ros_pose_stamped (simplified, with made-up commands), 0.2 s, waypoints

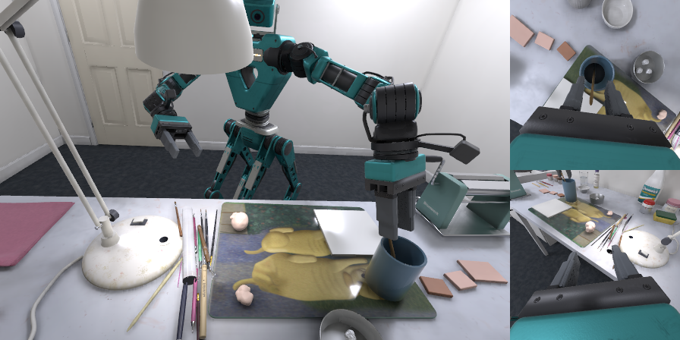R 522 179 119, 15 91 -40, 97 -6 23, 60. L 441 683 131, 13 37 -92, 94 -34 0, 39. Camera 845 673 394, -69 -54 -49, -65 76 8
right_pose: {position: {x: 0.5216, y: 0.1793, z: 0.1192}, orientation: {x: -0.565, y: -0.615, z: -0.460, w: 0.301}}
right_gripper: {position: 0.0603}
left_pose: {position: {x: 0.4409, y: 0.6834, z: 0.1312}, orientation: {x: -0.802, y: -0.562, z: -0.164, w: 0.116}}
left_gripper: {position: 0.0388}

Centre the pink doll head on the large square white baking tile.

right_pose: {position: {x: 0.5218, y: 0.1792, z: 0.1193}, orientation: {x: -0.565, y: -0.615, z: -0.460, w: 0.301}}
left_pose: {position: {x: 0.4388, y: 0.6736, z: 0.1552}, orientation: {x: -0.802, y: -0.562, z: -0.164, w: 0.116}}
left_gripper: {position: 0.0401}
